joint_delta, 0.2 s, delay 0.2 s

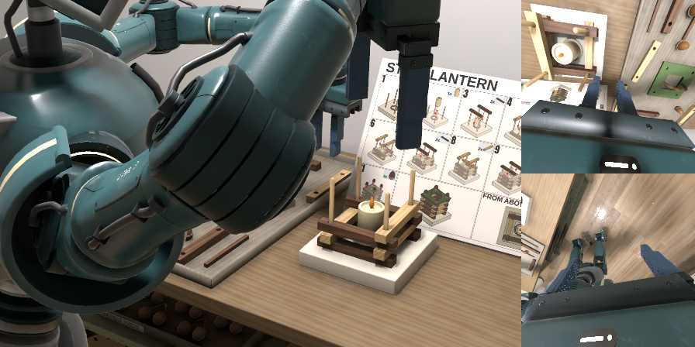R joints 158 55 -114 102 -45 115 -131, 312 -279 507, 0 0 -100, 0 -100 0, 110. L joints 82 60 -81 93 86 -93 -112, 485 344 179, -1 1 -100, -58 81 1, 29. Torso joints 441. Base. Camera 17 -953 799, 23 87 -44, 96 -26 -1

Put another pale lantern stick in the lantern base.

R500500500500499500500500 L411622482553475603394500 B500500500
